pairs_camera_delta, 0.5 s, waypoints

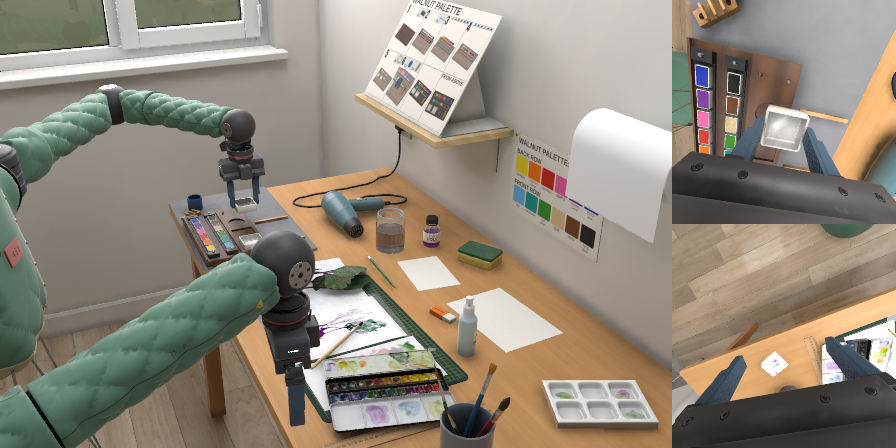R -68 241 1052, 2 90 43, -24 -41 88, 110. L -245 -61 1941, 2 90 43, 92 -18 34, 53. Base. Camera 857, -2 -90 -43

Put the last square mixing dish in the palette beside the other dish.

R: position x=+1 y=+1 z=+0 rotation rx=+0.1 ry=+0.0 rz=+0.0 | L: position x=+6 y=+49 z=-65 rotation rx=+0.0 ry=-0.4 rz=-0.2 grip=-10 | base forward=+0 left=+0 turn_left=+0.0
